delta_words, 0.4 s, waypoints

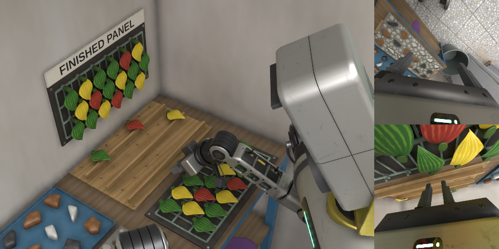R -32 988 917, -57 74 36, -56 -3 -83, 24. L -62 743 345, 0 100 0, 4 0 -100, 110. Base. Camera 1042, 0 67 74, 100 1 0

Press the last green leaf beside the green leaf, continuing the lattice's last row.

R left 154 up 13 away 50 tipaway 1 L right 0 B500500500
